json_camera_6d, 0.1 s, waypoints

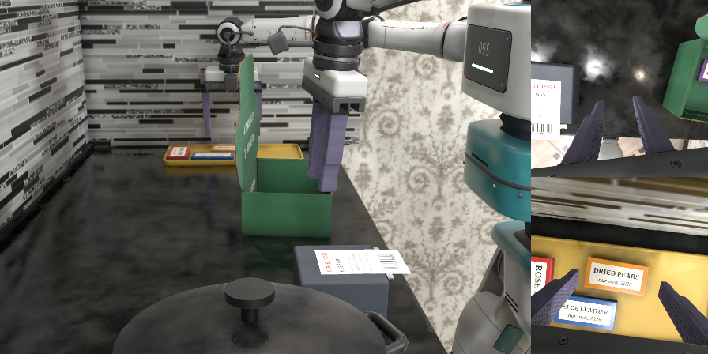R -84 -121 1657, 0 90 44, 100 0 0, 116. L 84 -1 949, -8 92 37, -27 -38 88, 40. Base. Camera 1291, 0 -96 -28
{"right": {"position": [-0.084, -0.121, 1.657], "rotation": [-0.004, -0.440, 0.898, 1.000, -0.002, 0.003], "gripper": 0.116}, "left": {"position": [0.084, -0.001, 0.949], "rotation": [-0.959, 0.033, -0.281, -0.272, -0.379, 0.885], "gripper": 0.040}, "base": [0.000, 0.000, 0.000]}

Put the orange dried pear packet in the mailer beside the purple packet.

{"right": {"position": [-0.088, -0.119, 1.660], "rotation": [0.008, -0.447, 0.894, 1.000, 0.008, -0.005], "gripper": 0.116}, "left": {"position": [0.084, -0.001, 0.950], "rotation": [-0.960, 0.037, -0.276, -0.270, -0.375, 0.887], "gripper": 0.040}, "base": [0.000, 0.000, 0.000]}
